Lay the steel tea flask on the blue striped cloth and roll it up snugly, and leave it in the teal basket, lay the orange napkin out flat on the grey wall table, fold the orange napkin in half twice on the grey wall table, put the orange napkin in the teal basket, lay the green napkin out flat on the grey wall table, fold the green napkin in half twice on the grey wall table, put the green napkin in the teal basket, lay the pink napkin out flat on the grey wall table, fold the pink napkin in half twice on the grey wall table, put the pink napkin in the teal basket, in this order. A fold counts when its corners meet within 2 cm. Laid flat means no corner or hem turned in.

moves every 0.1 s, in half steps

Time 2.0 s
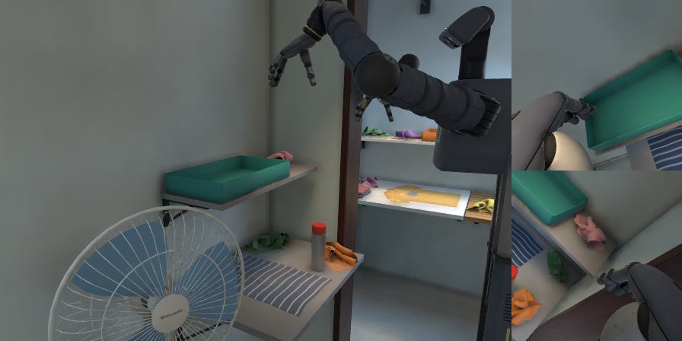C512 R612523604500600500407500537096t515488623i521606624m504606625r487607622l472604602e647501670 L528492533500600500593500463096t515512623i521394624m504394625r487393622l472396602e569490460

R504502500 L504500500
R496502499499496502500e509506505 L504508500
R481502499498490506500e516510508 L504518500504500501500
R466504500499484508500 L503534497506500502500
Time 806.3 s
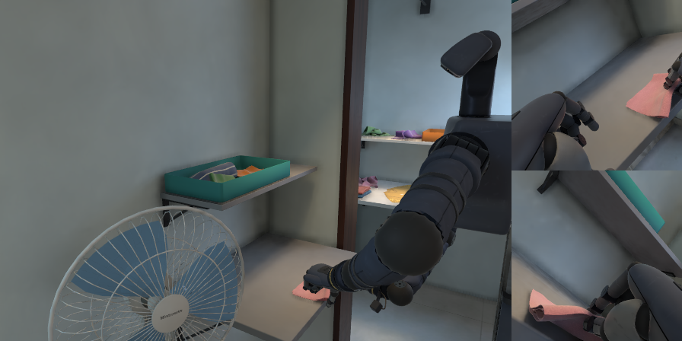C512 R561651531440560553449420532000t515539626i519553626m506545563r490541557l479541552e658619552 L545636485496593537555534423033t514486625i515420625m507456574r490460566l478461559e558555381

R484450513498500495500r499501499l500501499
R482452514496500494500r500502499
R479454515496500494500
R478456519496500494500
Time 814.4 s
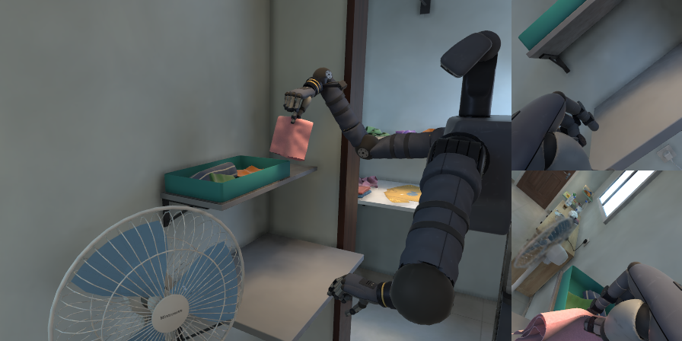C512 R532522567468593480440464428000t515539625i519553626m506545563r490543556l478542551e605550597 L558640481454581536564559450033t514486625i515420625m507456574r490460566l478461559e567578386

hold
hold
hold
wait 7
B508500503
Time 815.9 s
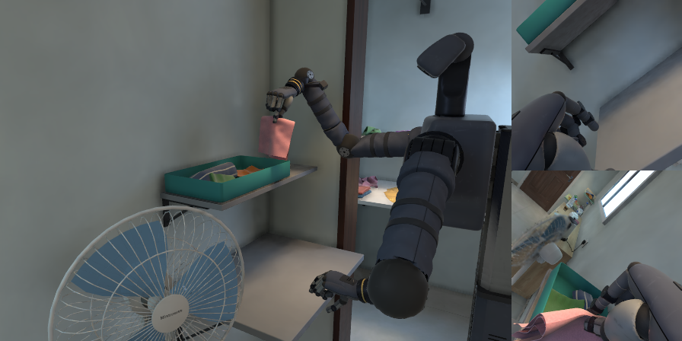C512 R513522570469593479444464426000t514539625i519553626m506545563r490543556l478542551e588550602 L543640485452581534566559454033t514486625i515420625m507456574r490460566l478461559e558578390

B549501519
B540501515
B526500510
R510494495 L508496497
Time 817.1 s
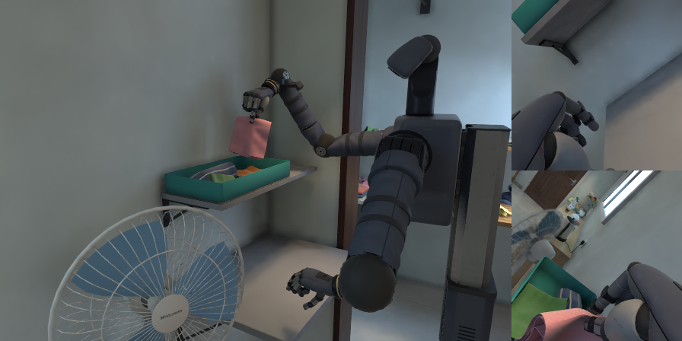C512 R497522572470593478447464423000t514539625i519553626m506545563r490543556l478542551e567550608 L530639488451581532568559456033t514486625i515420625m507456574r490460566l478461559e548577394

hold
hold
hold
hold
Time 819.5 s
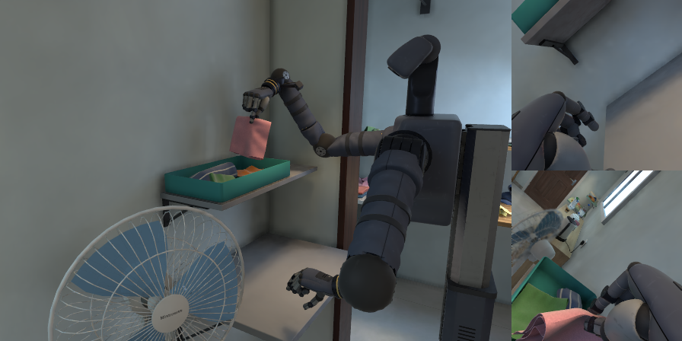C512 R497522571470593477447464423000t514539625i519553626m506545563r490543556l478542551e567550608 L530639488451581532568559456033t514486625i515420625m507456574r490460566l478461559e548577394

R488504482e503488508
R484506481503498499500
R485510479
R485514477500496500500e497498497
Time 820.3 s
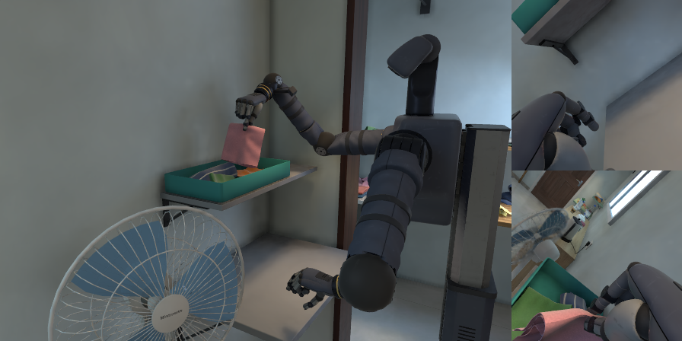C512 R491528564472593479449466421000t514539625i519553626m506545563r490543556l478542551e567548608 L530639488451581532568559456033t514486625i515420625m507456574r490460566l478461559e548577394

R492526488
R493526491
R493526491503500499500
R494526489
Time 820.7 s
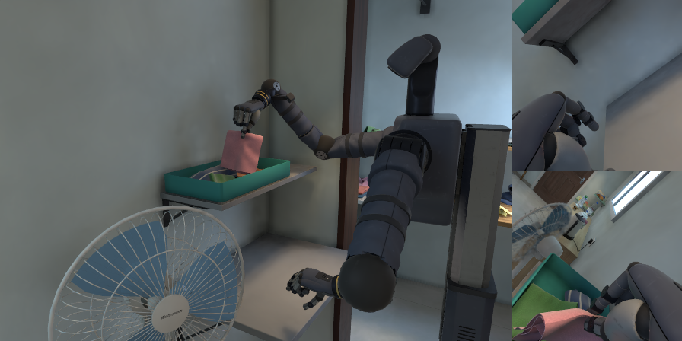C512 R489534561472594480449468420000t514539625i519553626m506545563r490543556l478542551e566552607 L530639488451581532568559456033t514486625i515420625m507456574r490460566l478461559e548577394

R494524489503500499500
R492524488503500497500
R491522486503500497500
R489520483503500497500
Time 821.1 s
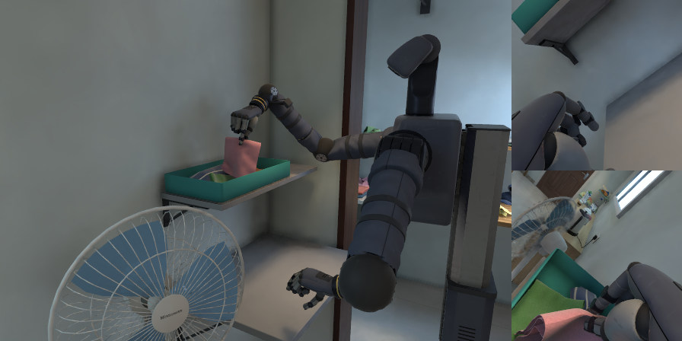C512 R488539558474595482448470420000t514539625i519553626m506545563r490543556l478542551e566554605 L530639488451581532568559456033t514486625i515420625m507456574r490460566l478461559e548577394

R487516478505500498500
R485512477505500498500
R485510477505500498500
R485512477506500496500
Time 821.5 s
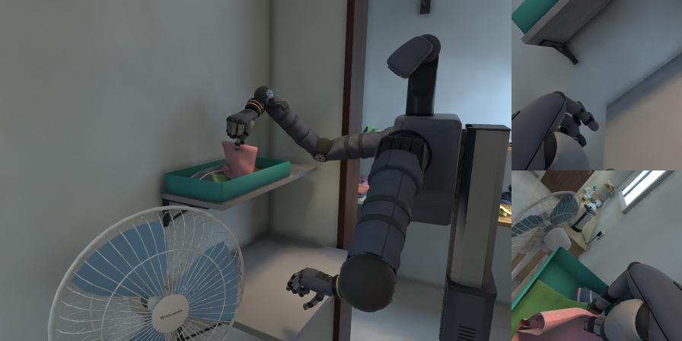C512 R485543554476596485448475419000t514539625i519553626m506545563r490543556l478542551e563553602 L530639488451581532568559456033t514486625i515420625m507456574r490460566l478461559e548577394

R487512478506500496500
R487514478508500497500
R486516480508500497500
R486514480506502496500
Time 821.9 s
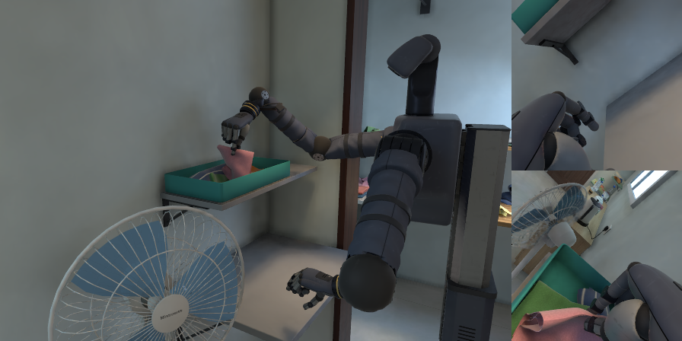C512 R482546549479597491447481417000t514540625i519553626m506545563r490543556l478542551e560551598 L530639488451581532568559456033t514486625i515420625m507456574r490460566l478461559e548577394

R489512483505502498500
R494510489505500498500
hold
R500500500500500500500
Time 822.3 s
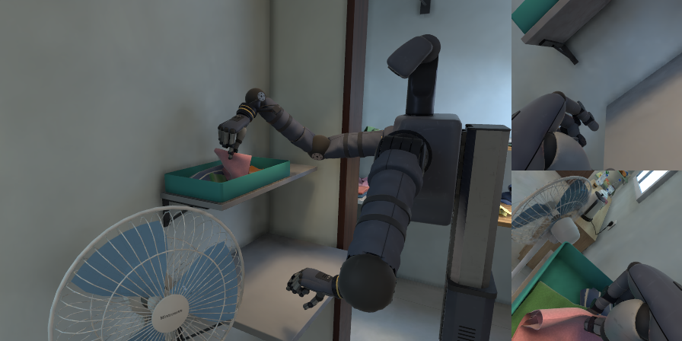C512 R480548546481598494446485417000t514540625i519553626m506545563r490543556l478542551e559550595 L530639488451581532568559456033t514486625i515420625m507456574r490460566l478461559e548577394

hold
hold
hold
R498504495
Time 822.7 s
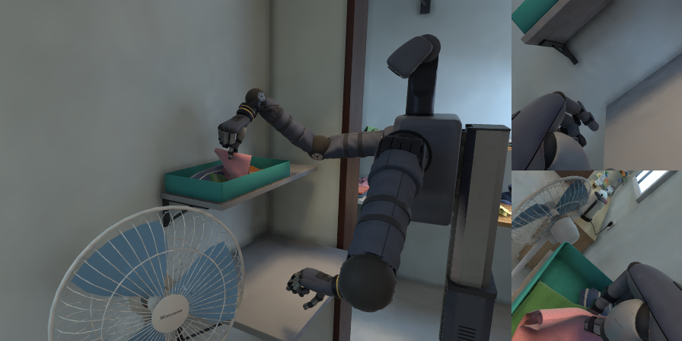C512 R480548546481598494446484417000t514540625i519553626m506545563r490543556l478542551e559550595 L530639488451581532568559456033t514486625i515420625m507456574r490460566l478461559e548577394

R495506492503500499500
R492510486506500496500
R490514481506500496500
R489516479506500496500
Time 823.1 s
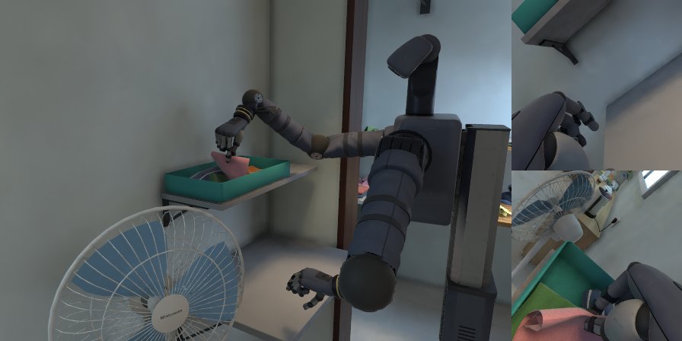C512 R478551543484599497446489417000t514540625i519553626m506545563r490543556l478542551e558549592 L530639488451581532568559456033t514486625i515420625m507456574r490460566l478461559e548577394

R490516481506500496500
R490516481506498496500e492486486
R489518483508500497500e492482488
R489518483508500497500e491482486
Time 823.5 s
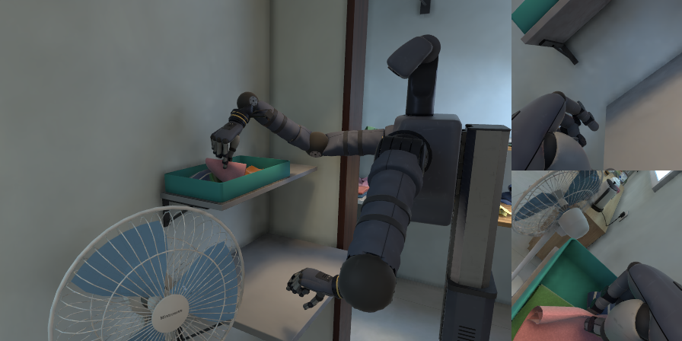C512 R476555539487599503446495416000t514540625i519553626m506545563r490543556l478542551e556546589 L530639488451581532568559456033t514486625i515420625m507456574r490460566l478461559e548578394

R490518481508500495500e492484482
R490518481508500495500e494484483
R489518483508500495500e493482480
R489518483508500495500e495480481
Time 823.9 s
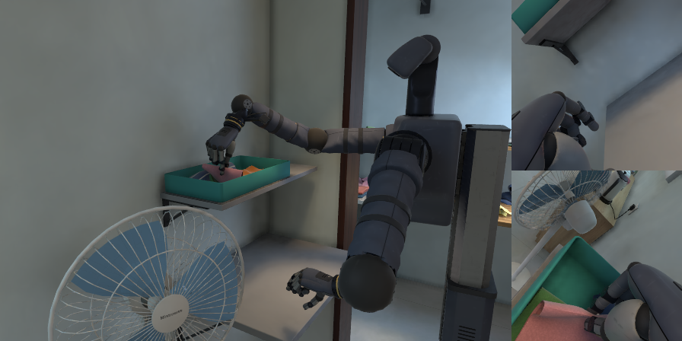C512 R473559536491599509446503416000t514540625i519553626m506545563r490543556l478542551e554542584 L530639488451581532568559456033t514486625i515420625m507456574r490460566l478461559e548577394

R491520484508500495500e492482477
R491520486508500495500e492484476
R491520486508500495500e489482472
R491522486511500494500e493486467
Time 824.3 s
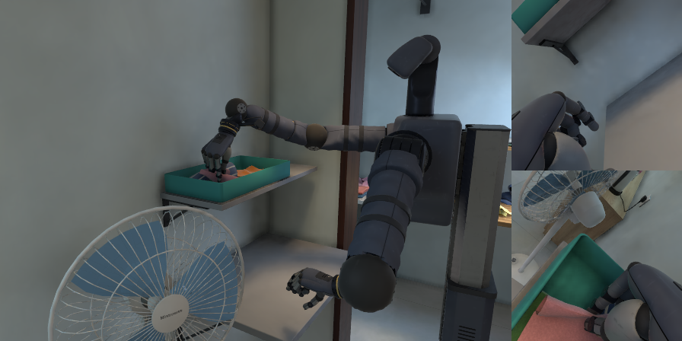C512 R471564532496599516446512416000t514540625i519553626m506545563r490543556l478542551e552538579 L530639488451581532568559456033t514486625i515420625m507456574r490460566l478461559e548578394

R492522486511500494500e493484467 Le500500500
R495518490508500495500e493482474
R498512495506500496500e496490481
R498506499e499496491
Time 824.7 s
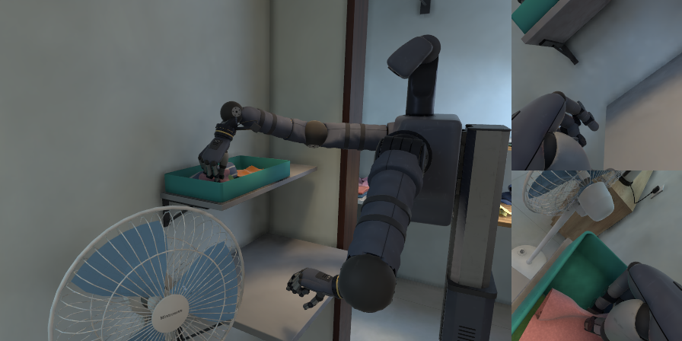C512 R471567531500598522447519417000t514540625i519553626m506545563r490543556l478542551e551535573 L530639488451581532568559456033t514486625i515420625m507456574r490460566l478461559e548577394

Re499500497
hold
hold
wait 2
Rt502515495i500485494m500500501r500500501l500500501
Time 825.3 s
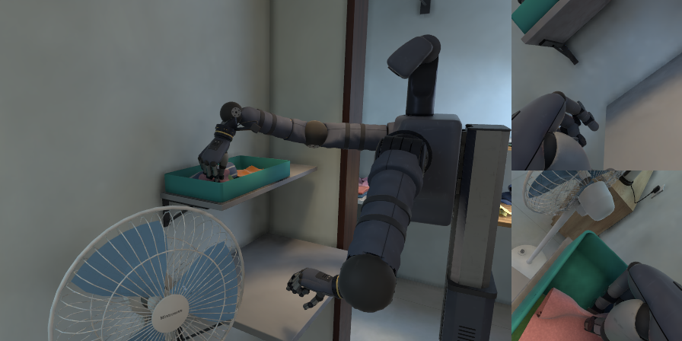C512 R470568531500598522447519417000t514540625i519553626m506545563r490543556l478542551e551535572 L530639488451581532568559456033t514486625i515420625m507456574r490460566l478461559e548577394

Rt501508497i499493497m500499505r500499502l501499503
Rt501500499i498501499m500501507r500498505l501498506
Rt502497499i499503499m500499509r500498508l501498507
Rt503497499m500499507r500498507
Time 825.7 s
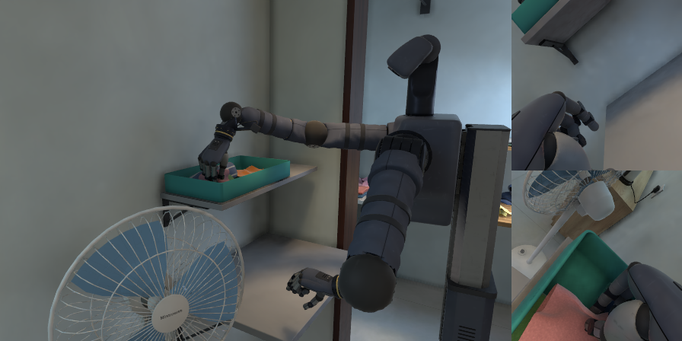C512 R470568531500598522447518417000t514538624i516555625m506544571r490541563l479539558e551535572 L530639488451581532568559456033t514486625i515420625m507456574r490460566l478461559e548577394

Ri500503500m500500502r500499505l500499503
Rt501497500i500503500m500500502
hold
Rt499497500i499503500
hold
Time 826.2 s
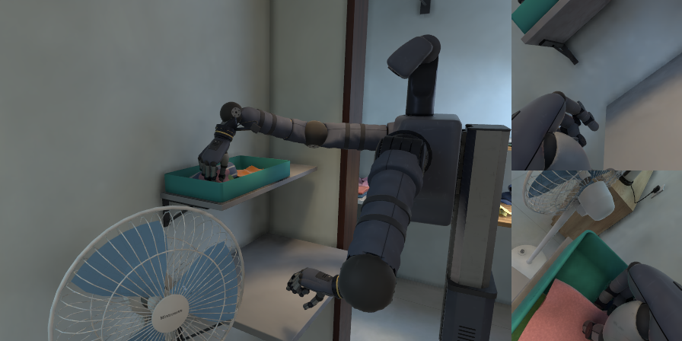C512 R470568531500598522447518417002t515535624i516559625m506544574r490540566l479539559e551535572 L530639488451581532568559456033t514486625i515420625m507456574r490460566l478461559e548577394

R501498498t499496500i499505500
R499498497t500496500
R498496495t500495500i499505500e500484496
R498496495i500504500
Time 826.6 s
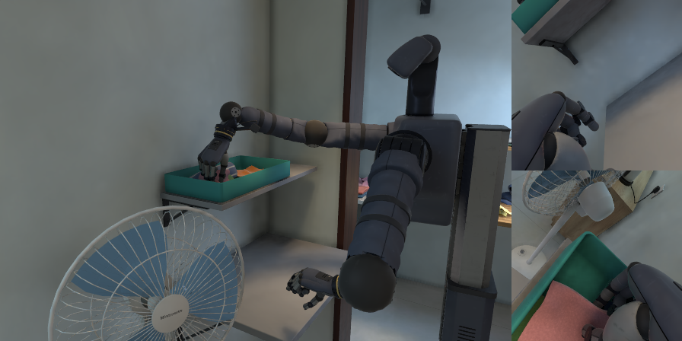C512 R470567530500598522447519417009t515530624i515563625m506544575r490540566l479539559e551533572 L530639488451581532568559456033t514486625i515420625m507456574r490460566l478461559e548577394

R497496497t500495500i500505500
R498496495
R498496495t501494500i500505500e498486493
R498496495e498482493
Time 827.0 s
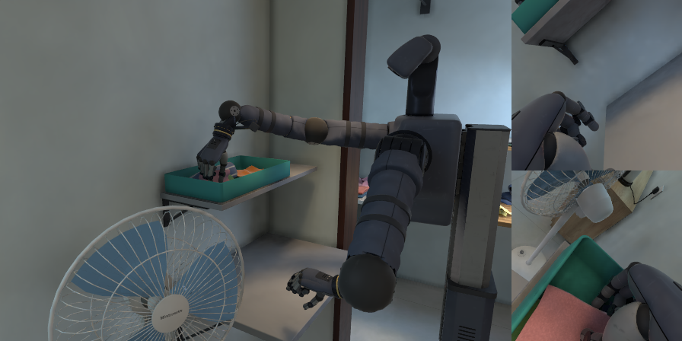C512 R470567529500598522447519417016t515525624i515569625m506544575r490540566l479539559e550531570 L530640488451581532568559456033t514486625i515420625m507456574r490460566l478461559e548578394

R498496495t500494500i500506500e500486494
R498496495e497490490
R498490499e498488493
R500482500e498484493
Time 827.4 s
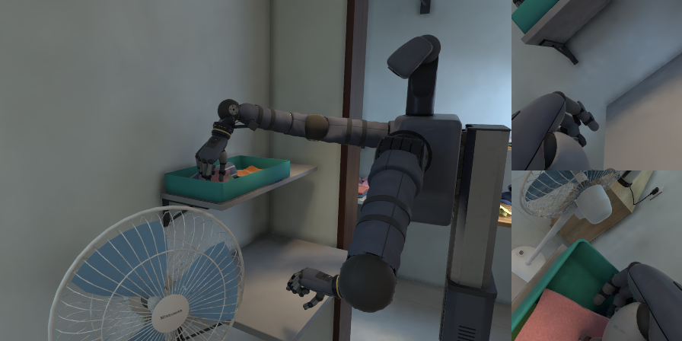C512 R469565528500598522447519417025t515520624i515574625m506544575r490540566l479539559e551528569 L530639488451581532568559456033t514486625i515420625m507456574r490460566l478461559e548577394

R502478501t500499500i500501500e500480496
R502476501e500478494
R502470505502504501500t500498500i500502500e501476496
R506462511503508499500e506468502
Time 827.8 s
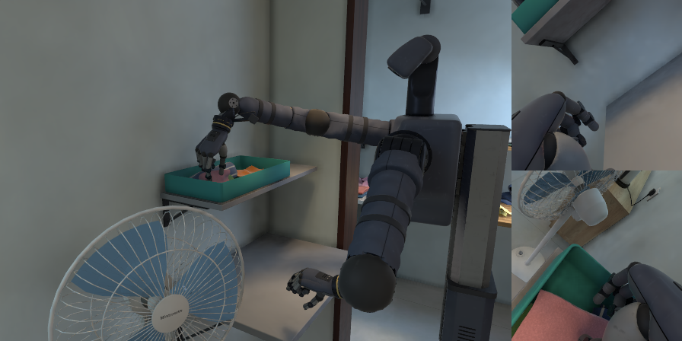C512 R469560529500597522446519418026t515519624i515575625m506544575r490540566l479539559e551524568 L530640488451581532568559456033t514486625i515420625m507456574r490460566l478461559e548578394

R509458516503512499500t500497500i499502500e507464509
R508458518503514499500
R510464523501518496500i500501500
R514478529498522495500
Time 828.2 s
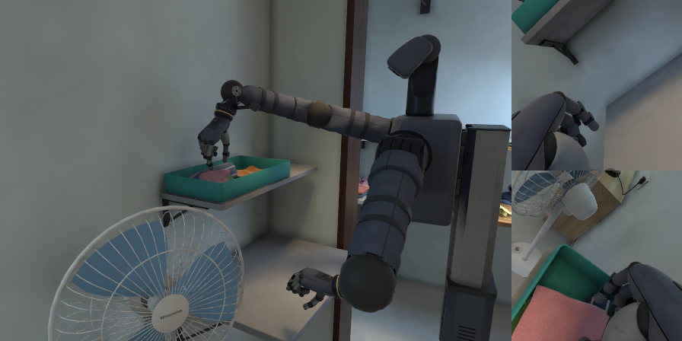C512 R471551533504597524438521425030t515516624i515577625m506544575r490540566l479539559e553517570 L530639488451581532568559456033t514486625i515420625m507456574r490460566l478461559e548577394

R519486535496524494500
R520490538497524492500
R520488538497524492500
R520488536497526492500
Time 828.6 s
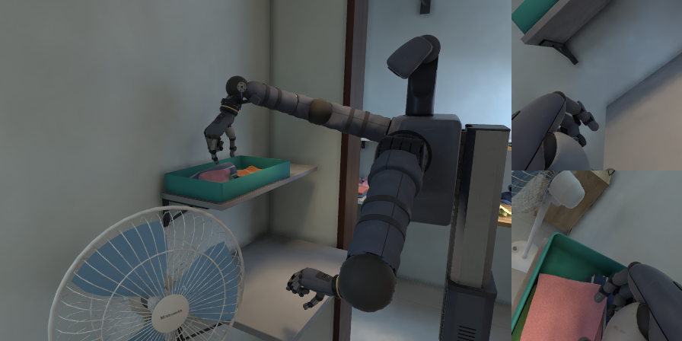C512 R476548540513597520426523437030t515516624i515577625m506544575r490540566l479539559e555515579 L530639488451581532568559456033t514486625i515420625m507456574r490460566l478461559e548577394

R520488536495526492500
R520488536495524492500
R520488538497524492500
R520488538497526492500e516486530
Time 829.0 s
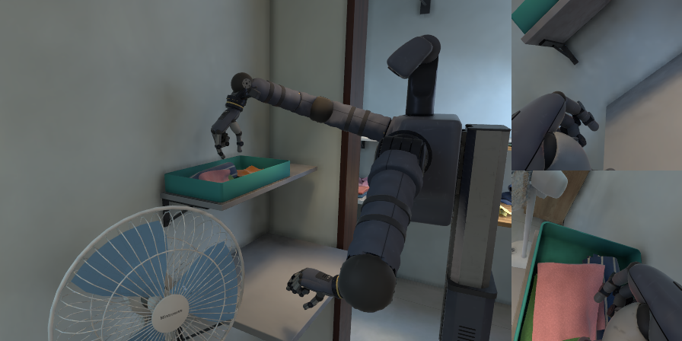C512 R480545548522597513416526452030t515516624i515577625m506544575r490540566l479539559e558514587 L530639488451581532568559456033t514486625i515420625m507456574r490460566l478461559e548577394

R520490536497526492500e518486531
R520490536497524492500e518492531
R515490527496518494500e513494522
R508494514499510497500
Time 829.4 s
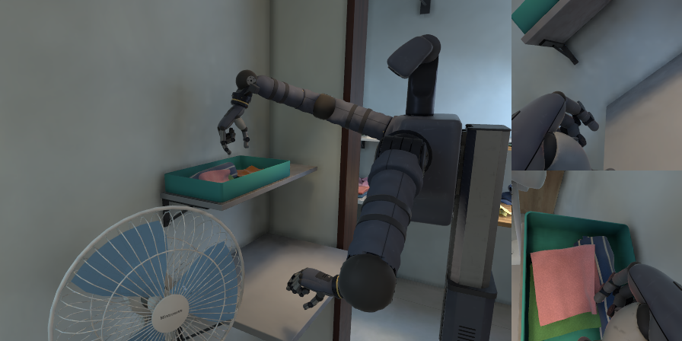C512 R485543555529596505410529466030t515516624i515577625m506544575r490540566l479539559e562512593 L530639488451581532568559456033t514486625i515420625m507456574r490460566l478461559e548577394

R501500503501502498500
hold
hold
R506506500499500504500
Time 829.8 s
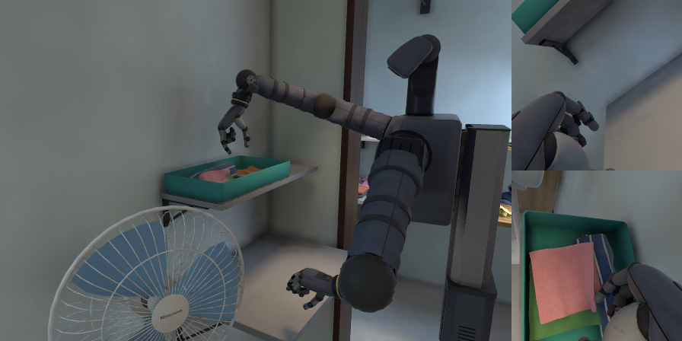C512 R485543556529595505410530467030t515516624i515577625m506544575r490540566l479539559e562511593 L530640488451581532568559456033t514486625i515420625m507456574r490460566l478461559e548577394

R513514501498502506500
R516522502496504509500
R516530502496504511500
R514534501496504511500
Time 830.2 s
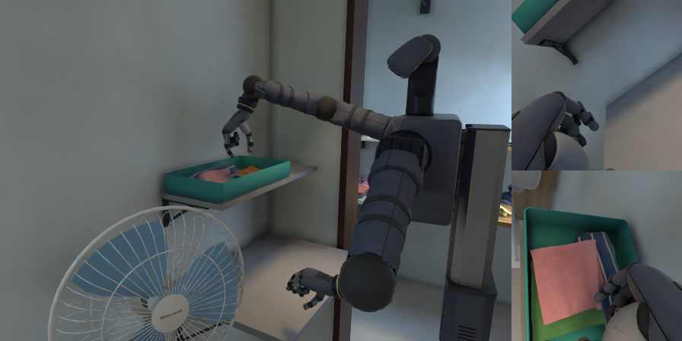C512 R488548556523597502408523469030t515516624i515577625m506544575r490540566l479539559e565514602 L530639488451581532568559456033t514486625i515420625m507456574r490460566l478461559e548577394

R512536502496504509500
R507536503498502506500
R503536503
R499530502
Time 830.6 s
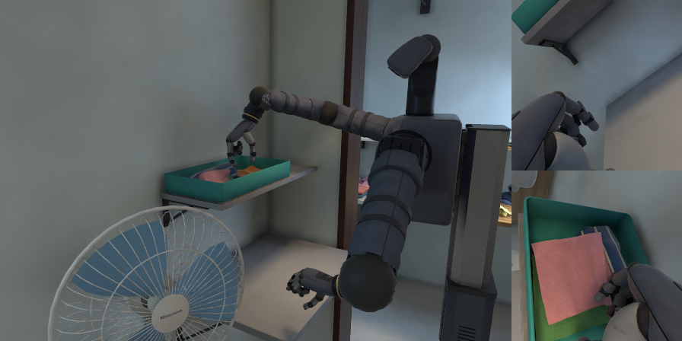C512 R489556556518598501406518470030t515516624i515577625m506544575r490540566l479539559e568519608 L530639488451581532568559456033t514486625i515420625m507456574r490460566l478461559e548577394

R500522500
R500510500
hold
hold
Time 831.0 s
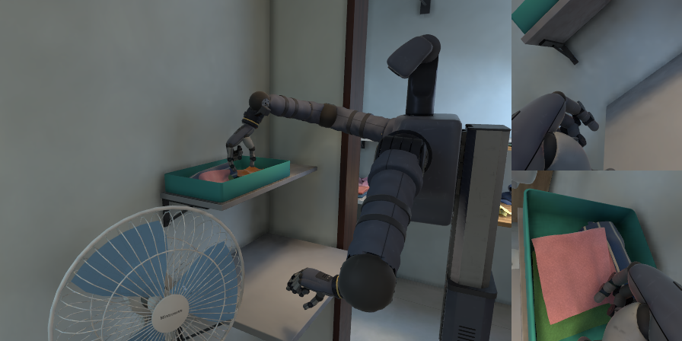C512 R489559556519598500406518470030t515516624i515577625m506544575r490540566l479539559e568521608 L530639488451581532568559456033t514486625i515420625m507456574r490460566l478461559e548577394

hold
R497500503499500502500
R493500506
R493500508
R492502505
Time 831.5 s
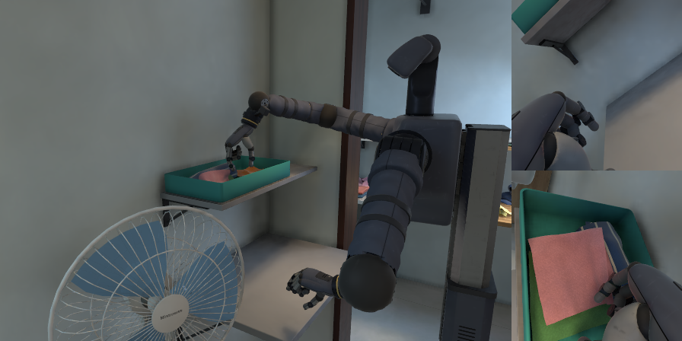C512 R488559557518598500406517470030t515516624i515577625m506544575r490540566l479539559e568521608 L530639488451581532568559456033t514486625i515420625m507456574r490460566l478461559e548577394

R490502503
R490502503e500494496
R492502505
R492500505
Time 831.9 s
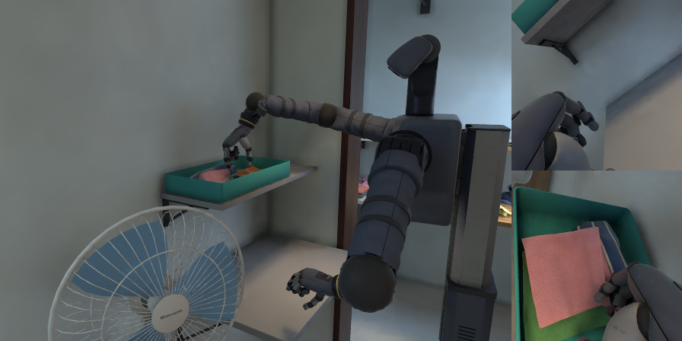C512 R486560558518598500406517470030t515516624i515577625m506544575r490540566l479539559e567521607 L530640488451581532568559456033t514486625i515420625m507456574r490460566l478461559e548578394

R492500505
R490500505
R490502505
R490502505
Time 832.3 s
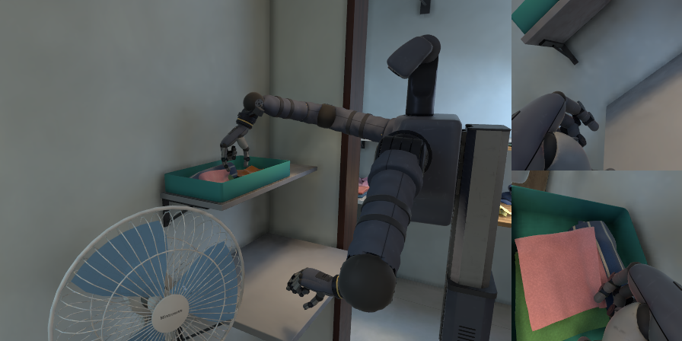C512 R483560559518598500406517470030t515516624i515577625m506544575r490540566l479539559e566521606 L530639488451581532568559456033t514486625i515420625m507456574r490460566l478461559e548577394

R492502503
R492502503
hold
hold
